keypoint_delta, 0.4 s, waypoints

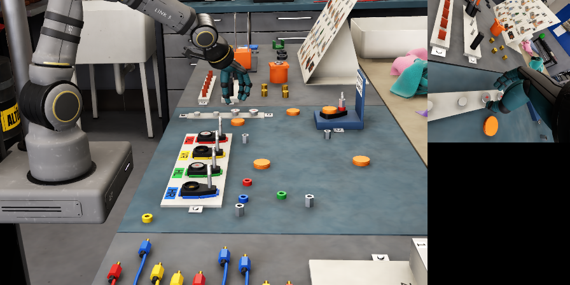R 39 418 1375, 0 100 0, 76 0 65, 34, tips 12 16 104, 20 62 105, 6 63 105. Base. Camera 469, -1 37 93, 100 4 0

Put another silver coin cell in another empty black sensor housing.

R500530501497501496504501503t500500500m500500500 B500500500
